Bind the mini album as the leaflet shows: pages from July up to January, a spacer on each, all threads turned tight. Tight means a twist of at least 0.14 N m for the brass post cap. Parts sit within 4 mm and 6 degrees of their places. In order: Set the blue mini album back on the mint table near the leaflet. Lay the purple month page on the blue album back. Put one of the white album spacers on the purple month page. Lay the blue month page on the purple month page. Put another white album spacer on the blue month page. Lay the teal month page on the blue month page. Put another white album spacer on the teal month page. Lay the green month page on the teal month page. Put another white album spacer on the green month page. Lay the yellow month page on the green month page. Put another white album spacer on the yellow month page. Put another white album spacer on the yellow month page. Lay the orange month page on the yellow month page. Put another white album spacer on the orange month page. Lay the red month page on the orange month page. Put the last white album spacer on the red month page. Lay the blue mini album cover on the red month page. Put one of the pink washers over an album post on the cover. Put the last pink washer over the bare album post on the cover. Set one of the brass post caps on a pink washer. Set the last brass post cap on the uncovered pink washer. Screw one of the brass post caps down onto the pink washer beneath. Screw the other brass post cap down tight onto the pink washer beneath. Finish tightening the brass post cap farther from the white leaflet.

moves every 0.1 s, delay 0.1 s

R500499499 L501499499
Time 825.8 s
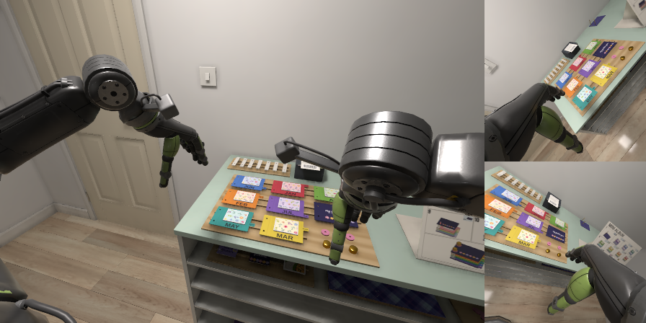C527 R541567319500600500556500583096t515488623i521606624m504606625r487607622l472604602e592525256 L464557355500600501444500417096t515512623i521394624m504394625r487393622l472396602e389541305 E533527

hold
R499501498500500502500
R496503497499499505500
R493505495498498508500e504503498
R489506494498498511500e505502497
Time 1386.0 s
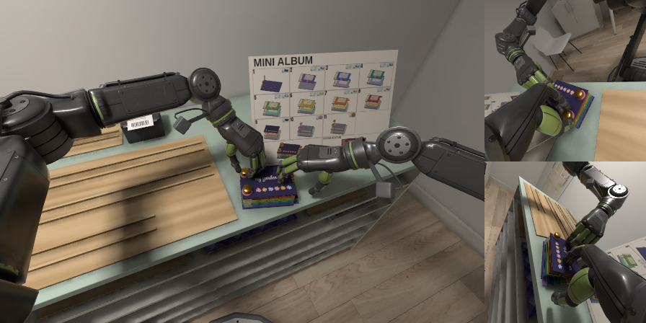C545 R532602334475596510408473528067t515506624i523588625m506588624r490540566l479539559e618561272 L497599342501600502415500552015t517468624i521438625m504438625r487442622l472440609e416548317 E506546

L501500500500536499500t499479492i500512496m501508497
L500500500500537499500t497479492e535500506
Rm499488503 L501501500500537500500t496480492i499511496m501506497
L502500500501534500500t495482493i499508497
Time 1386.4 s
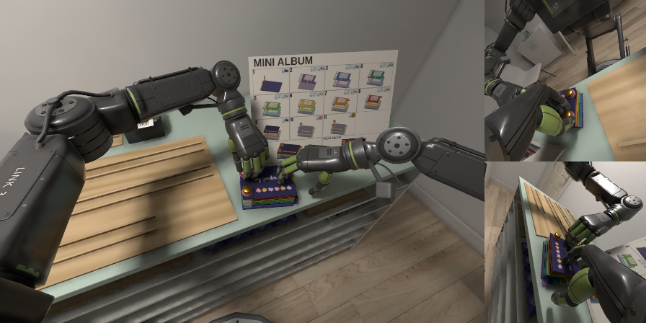C545 R531603334475596510408473528067t515506624i523588625m506588625r490540566l479539559e618561272 L497599342502600501454500589011t520466624i522441624m504439625r487443622l472441609e430550320 E506546

L502500500501521500500t493484494i499507498
L502500500t492485494m500506498
Lt491486494i500506498
Lt490486495i500505498
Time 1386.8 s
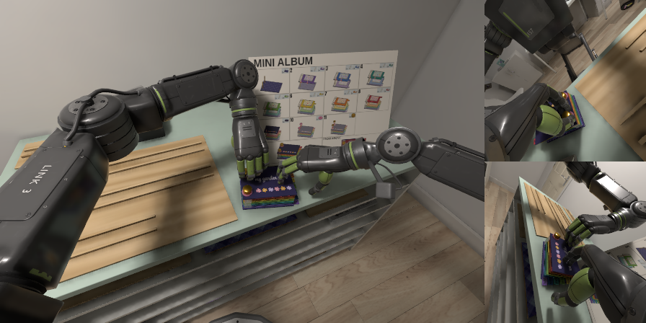C545 R532602334475596510408473528067t515506624i523588625m506587625r490540566l479539559e618561272 L497599343502600500484500599010t521465623i521442624m504439625r487443622l472441609e439550321 E506546

L500500501500500500500t490487495
hold
Rm499489502
Rm499489502 Lt490487495i499503499m501507497
L502500500t494490496i499502499m501506497
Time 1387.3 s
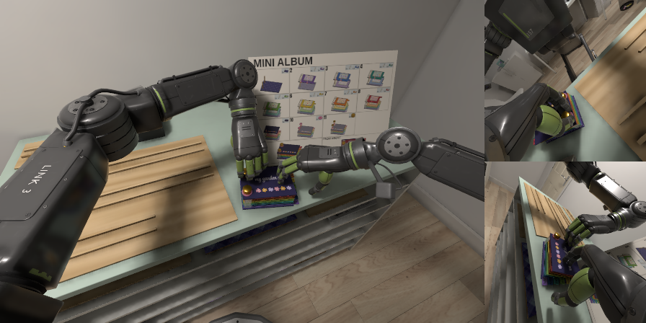C545 R532602334475596510408473528067t515506624i523588625m506588625r490540566l479539559e618561272 L496599343502600500484500599009t519465623i521443624m503438625r487443622l472441609e439550321 E506546

L503500500500499500500t496495499i500501500m500503499
L504500500500498500500t500501500i501499500m500499500r500499500l500499500
L504500500501496500500t500502500i501497500m500497500r500497500l500497500
Rm499490502 L503500500501492500500t499504500i500495500m500495500r500495500l500495500
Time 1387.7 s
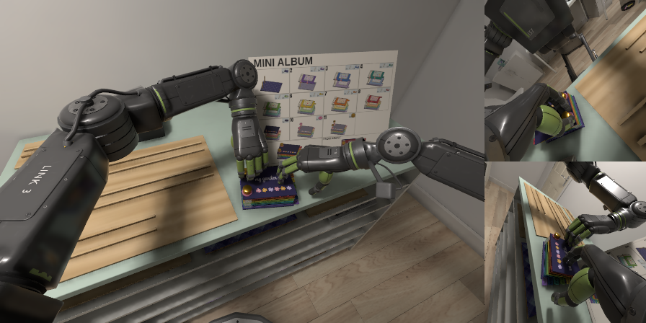C545 R532602334475596510408473528067t515506624i523588625m506588625r490540566l479539559e618561272 L496599342501600500483500599011t520466624i521442624m503438625r487443622l472441609e439550321 E506546

L502500501500480500500t496506500i500492501m500494500r500490500l499489500
L501500501500467500500t493507500i499492501r500490500l500491500
L500500501500461501500t492506500e461499495
L499500501499460501500t496503500m501499500
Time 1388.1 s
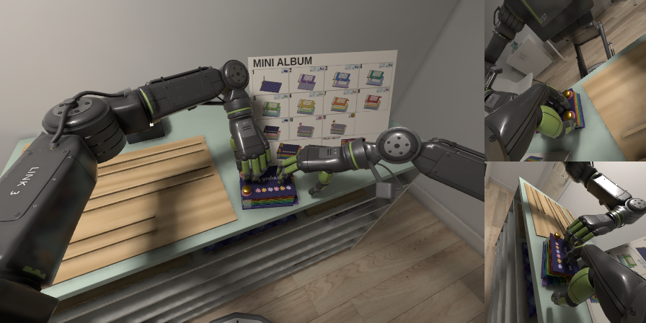C545 R531603334475596510408473528068t515506624i523588625m506589625r490540566l479539559e618561272 L497600342501600501456499590024t518473624i522435625m503432625r487434622l471431609e431551321 E506546

Rm500489501 L499499501499473500500
L499500501500490499500t501499500
L500500501500498499500
hold
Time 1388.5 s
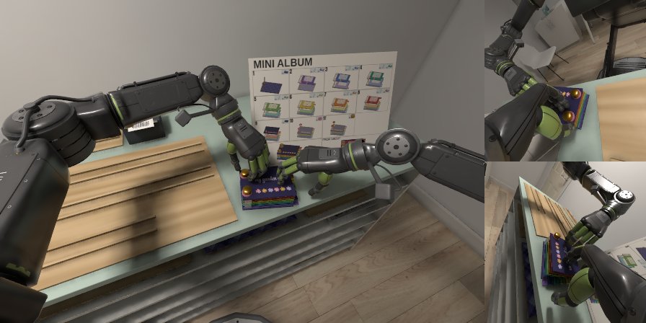C545 R532603334475596510408473528068t515506624i523588625m506588625r490540566l479539559e618561272 L497600342501600501425500566029t514476624i521432625m504432625r487431622l472429609e420551319 E506546

Lt500498500i500502500m500503500r500504500l500504500
Rm499488502 L500500501500501500500t500491500i500509500m500505500r500505500l500505500
Lr500505500l501505500
L500500501500502500500t500497500i500504500m500505500r500505500l501506500
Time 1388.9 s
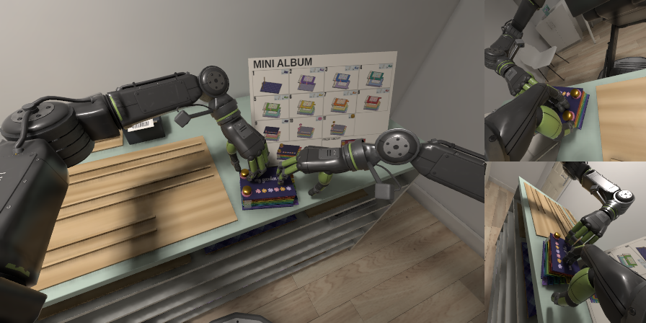C545 R532603334475596510408473528068t515506624i523588625m507588625r490540566l479539559e618561272 L497600342501600501425500566024t515473624i521434625m504434625r487434622l472432609e420551318 E506546

L500500501500503500500t500503500m500505500r500505500
L500500501500506500500t501490497i500506498m500502499r500506500l500505500
L500500501500511500500t503475491i499513495m500504497e510498503
L499500501500521500500t503472490i499514495m500505497
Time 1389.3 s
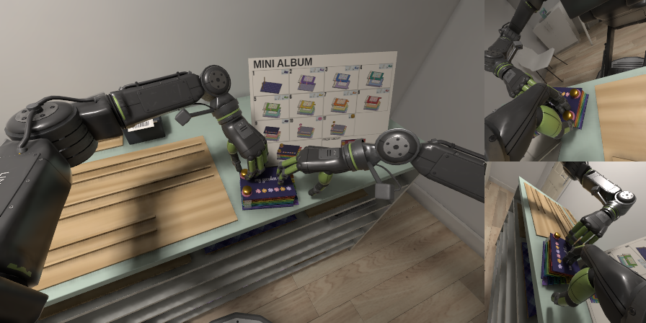C545 R532603334475596510408473528068t515506624i523588625m506588625r490540566l479539559e618561272 L497600342501600501428500570017t515471624i521439625m504439625r487440622l473438609e422552319 E506546

Rm499488503 L500500501500531500500i499514495m500506497
L501500500500536499500t502473489i500517494m500507497e536499506
L501501500501537499500t500472487i500518493m501508497
L501500500501526500500t498473488m501507497
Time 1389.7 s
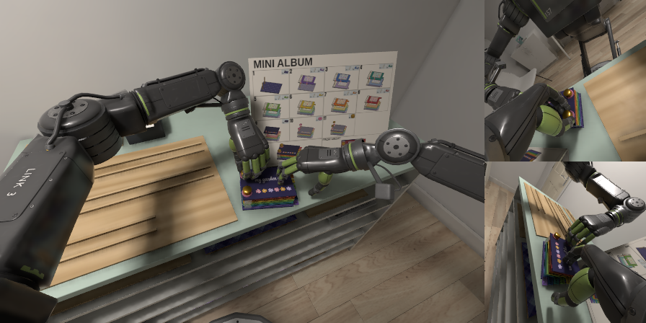C545 R531603334475596510408473528067t515506624i523588625m506588625r490540566l479539559e618561272 L497600343501600500462500592012t519466623i521440625m504439624r487442622l473440609e433551321 E506546

L501500499500511500500t495477490i498514495
Lt493479491i498513495m501506498
Lt493481492i498511496m501505498
L500500501t493483493i499509496
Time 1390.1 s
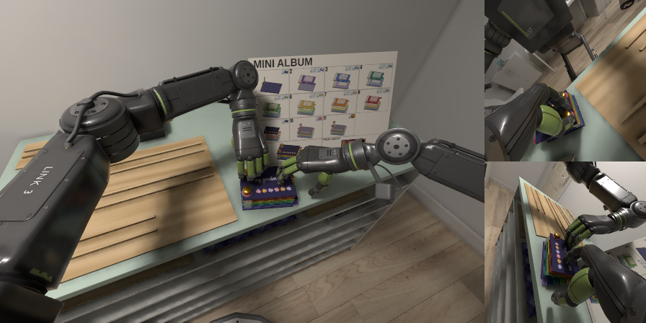C545 R532603334475596510408473528067t515506624i523588625m506587625r490540566l479539559e618561272 L497600343502600501484500599010t520465623i522442625m504439624r487442622l473440609e439551321 E506546

Rm499489502
L501500500t493483493
hold
Lt495484494i499508497
L502500500500499500500t497492498i499504499m500503499
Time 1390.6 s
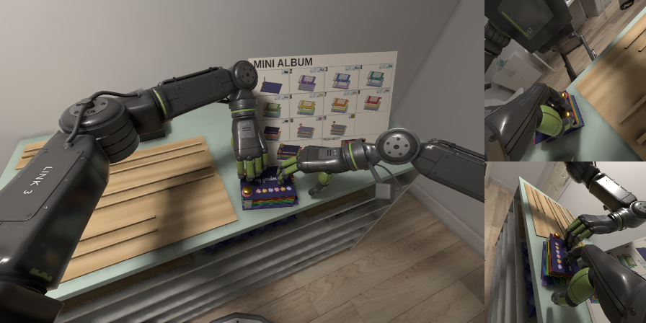C545 R532603334475596510408473528067t515506624i523588625m506587625r490540566l479539559e618561272 L496600343502600501484500599010t519465623i522443624m504438625r487442622l473440609e439551321 E506546

L503500500500498500500t501500500i500499500m500499500
Rm499489502 L503500500500497500500t500502500i500497500m500498500r500497500l500497500
L503500500500494500500t500503500i500496500m500495500r500495500l500495500
L502500500500484500500t497506500i500493500m500494500r500490500l500489500
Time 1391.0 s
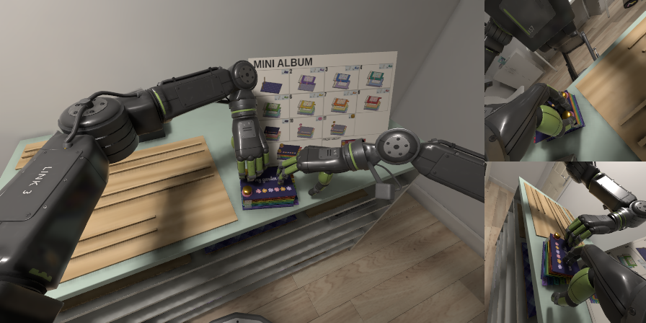C545 R532603334475596510408473528067t515506624i523588625m506588625r490540566l479539559e618561272 L497600343501600501481500598015t520468624i522440624m504436625r487441622l473439609e439551321 E506546

Rm499489501 L501500500499470500500t495507500i500492500m500496500r500491500
Rm499489501 L499500501499462500500t494506500i499494501e462500495
L498500501499459501500m500500501
L499499501499469500500t499500501
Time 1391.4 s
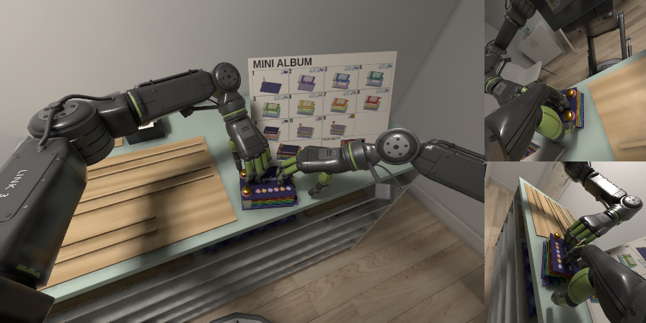C545 R531603334475596510408473528068t515506624i523588625m506588625r490540566l479539559e618561272 L497600343501600501439499579029t515476624i521432625m504432625r487431622l472429609e428552320 E506546

L500499501500486499500
hold
hold
Lt500498500i500501500m500502500r500501500l500501500
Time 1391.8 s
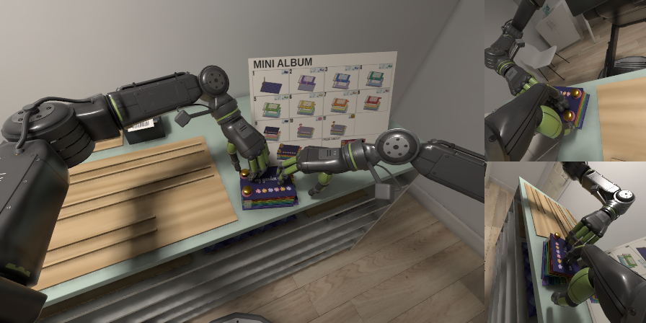C545 R531603334475596510408473528068t515506624i523588625m506588625r490540566l479539559e618561272 L497600343501600502424500566028t515475625i521432625m504432626r487431622l472429609e420552318 E506546

Lt500494500i500505500m500506500r500505500l500505500
L499501501500501500500
L500501501500502500500t500494500i500505500m500506500r500505500l500505500
L500500501500504500500t500495500i500505500m500504500r500505500l500505500
